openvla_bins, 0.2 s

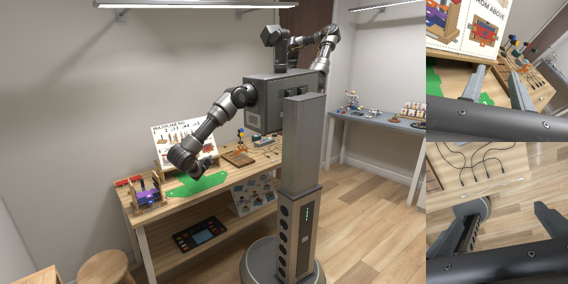R 583 -427 1759, 8 92 37, 88 -24 41, 110. L -34 102 1551, 25 -27 93, 87 -35 -34, 36. Base. Camera 840, -8 -92 -37

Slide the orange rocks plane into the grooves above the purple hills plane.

128 128 128 128 128 128 255 149 119 151 115 147 161 84 128 128 128
